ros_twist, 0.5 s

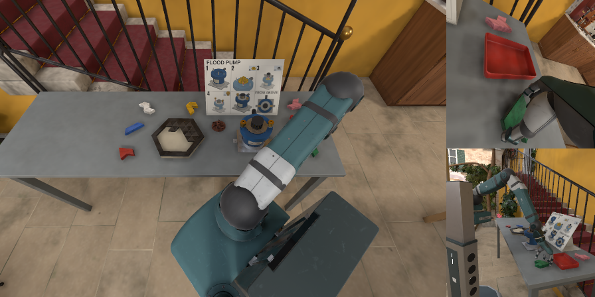R 106 -576 26, -1 23 -97, 5 -97 -23, 55, tips 15 -1 124, 15 95 125, 6 43 75. Base. Head -41 57. Camera -8 126 854, 40 -36 -84, -66 -75 0

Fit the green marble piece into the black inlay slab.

twist: {linear: {x: 0.052, y: 0.091, z: 0.000}, angular: {x: -0.01, y: 0.00, z: 0.11}}
gripper: {position: 0.054}
thumb: {thumb_x: 0.000, thumb_y: 0.000, thumb_z: 0.000}
index: {index_x: 0.002, index_y: -0.002, index_z: 0.000}
middle: {middle_x: 0.000, middle_y: 0.000, middle_z: 0.000}
cmd_vel: {linear: {x: 0.000, y: 0.000}, angular: {z: 0.000}}
head: {pan: 0.00, tilt: 0.00}
